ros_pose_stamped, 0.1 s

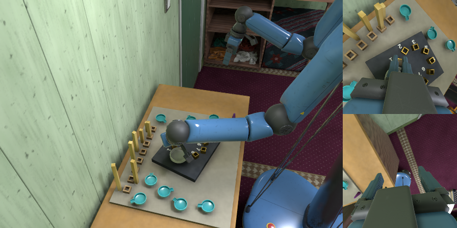R 524 -200 153, 17 0 -98, 0 -100 0, 94. L 545 353 89, 35 -47 -81, -69 -72 12, 12. Camera 175 1003 935, 36 -63 -69, -88 -47 -3
right_pose: {position: {x: 0.5235, y: -0.2000, z: 0.1531}, orientation: {x: -0.996, y: -0.002, z: -0.087, w: 0.001}}
right_gripper: {position: 0.0940}
left_pose: {position: {x: 0.5455, y: 0.3525, z: 0.0888}, orientation: {x: 0.890, y: -0.339, z: 0.257, w: 0.164}}
left_gripper: {position: 0.0124}

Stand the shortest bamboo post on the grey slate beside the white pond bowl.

right_pose: {position: {x: 0.5232, y: -0.2006, z: 0.1532}, orientation: {x: -0.996, y: -0.002, z: -0.087, w: 0.002}}
left_pose: {position: {x: 0.5453, y: 0.3510, z: 0.0855}, orientation: {x: 0.895, y: -0.348, z: 0.246, w: 0.134}}
left_gripper: {position: 0.0000}
